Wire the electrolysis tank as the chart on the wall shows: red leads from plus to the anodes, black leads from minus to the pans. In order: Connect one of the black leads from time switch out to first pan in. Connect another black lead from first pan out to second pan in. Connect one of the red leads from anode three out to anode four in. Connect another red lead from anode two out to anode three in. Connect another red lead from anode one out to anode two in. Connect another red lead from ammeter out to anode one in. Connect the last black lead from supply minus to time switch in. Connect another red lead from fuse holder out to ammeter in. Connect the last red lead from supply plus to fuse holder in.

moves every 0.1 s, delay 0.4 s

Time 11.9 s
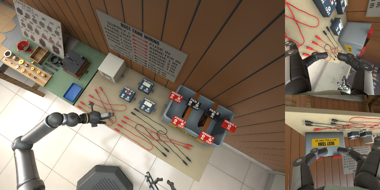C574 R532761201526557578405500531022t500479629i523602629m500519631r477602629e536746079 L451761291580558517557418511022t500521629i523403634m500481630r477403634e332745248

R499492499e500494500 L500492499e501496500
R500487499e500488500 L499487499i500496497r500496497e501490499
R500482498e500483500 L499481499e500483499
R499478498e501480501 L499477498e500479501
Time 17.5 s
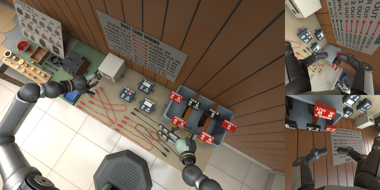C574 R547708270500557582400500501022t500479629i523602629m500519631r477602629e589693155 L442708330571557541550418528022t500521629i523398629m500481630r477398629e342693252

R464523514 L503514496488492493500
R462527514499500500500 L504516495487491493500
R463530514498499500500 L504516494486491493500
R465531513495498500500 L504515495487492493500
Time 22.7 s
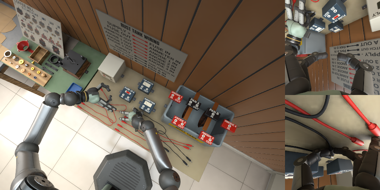C574 R484802302484591539402490483006t500485626i523598633m500509630r477588640e530716208 L451744323578555529473487595023t500521629i523398629m500481630r477398629e356720241

R503459497501502502500t500507497i500494504m500487492r500496502 L495491483484491494500
R505451497503505504500t500505498i500497502m500490494 L496492485486492495500
R508448495505509507500t500506498i500497502m500488493 L497494487489494496500
R509448494507512509500t500508497m500486491 L497495489491495497500
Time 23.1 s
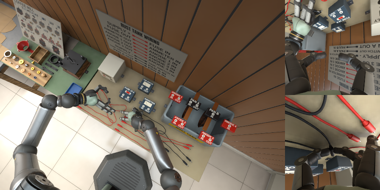C574 R483795301484591539402490483005t500486627i523591639m500509631r477581644e533716208 L448741317579555528465503594029t500524629i523398629m500477630r477398629e354720237

R511449494507512511500t500509495i500499500m500484489 L497495491491496497500
R511449494507512512500t500510495m500482488 L497495490490495497500
R512449494507512512500t500511494m500480486 L496494487487493496500e490493495
R512449494507512512500i500497502 L496493484485492495500e488493492
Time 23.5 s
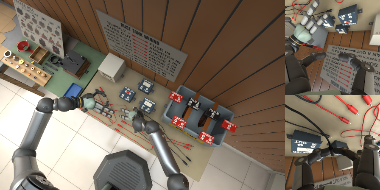C574 R486774300482586548402482494005t500486628i523587641m500509631r477579645e542717202 L447738312580554526457522587030t500524629i523398629m500477630r477398629e353720233

R511450493507511512500i500495503r500499500 L495493483485492495500
R512449493507510513500 L496493482484491495500e494498490
R512451494507509513500i500498501 L496494482484492495500e488491491
R512450494506509513500 L496494483484492495500e489492492
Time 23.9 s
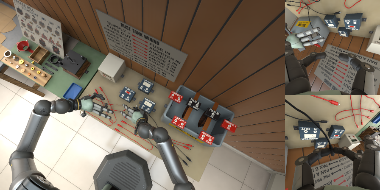C574 R491752299477577560407465508005t500486628i523586641m500509631r477579645e548720195 L445736307581554524451540577030t500524629i523398629m500477630r477398629e350719230

R512449494506509514500 L496494483484492495500
R512449495506509514500 L497495483484492496500e496498490
R512449495506509515500 L497495482484492496500e489490490
R511449494506508515500i500499500m500482487 L497496481483492496500e489491489
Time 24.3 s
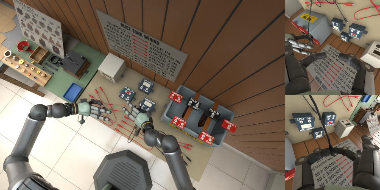C574 R496730296473565571417447517005t500486628i523582644m500509631r477577645e552721191 L443733300582553521446561558030t500524629i523398629m500477630r477398629e346716226

R509451494506507515500t500507496m500487491r500499500 L497497482483492496500
R509450495506506515500t500505498i500498501m500490494 L498498482484492496500
R509449495506506516500i500497501e512488504 L499500481484492496500
R509450495506506515500r500501500e519482502 L500501481483492496500
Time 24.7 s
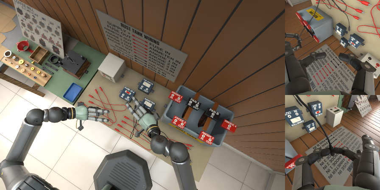C574 R501708295470552580434428521005t500486628i523582644m500509631r477577645e554719190 L442732293583552518445576534030t500525629i523398629m500477630r477398629e343714220

R508449495506505516500e515484504 L501503481483492496500
R507449496506504516500 L503506482483492497500
R506449496506504516500 L504509485483492497500
R504449497506504516500 L505510487483492497500
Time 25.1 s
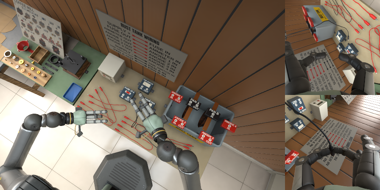C574 R505686294468537587454413520005t500486628i523579645m500509631r477577645e560714192 L441732285585551516448585507030t500524629i523398629m500477630r477398629e343716214

R503449497506503517500 L506512489483492497500
R503453497505502515500 L508513492484493497500
R503463497504502512500 L509514494484493497500
R501474498503501508500 L509514496483492498500
